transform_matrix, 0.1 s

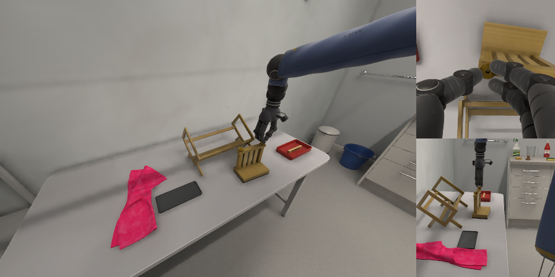R 829 -96 198, 0 0 -100, -68 73 0, 8, tips 0 -16 176, 15 15 178, -15 15 178. Base. Camera 143 20 596, 81 23 -54, 27 -96 0
matrix: -0.732 -0.681 -0.001 0.829 -0.681 0.732 0.003 -0.096 -0.002 0.003 -1.000 0.198; gripper: 0.008; thumb: 0.000 -0.016 0.176; index: 0.015 0.015 0.178; middle: -0.015 0.015 0.178
base: 0.000 0.000 0.000

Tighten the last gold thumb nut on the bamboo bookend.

matrix: -0.384 -0.924 0.005 0.831 -0.923 0.384 0.008 -0.093 -0.009 -0.001 -1.000 0.199
